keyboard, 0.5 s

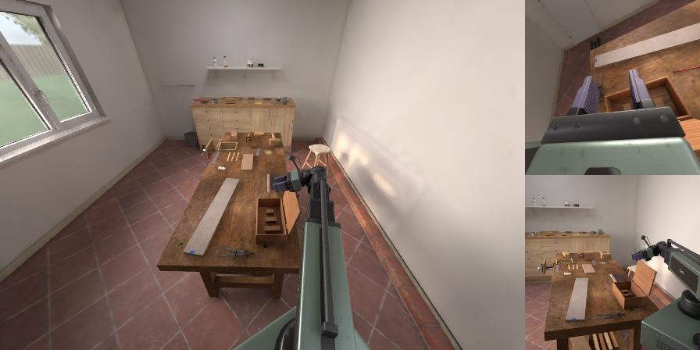R 66 486 621, -95 32 5, 12 20 97, 49. Base. Camera 779, 0 57 82, 100 0 0

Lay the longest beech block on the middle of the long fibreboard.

> a57 f53 s17 i2 q4 l19
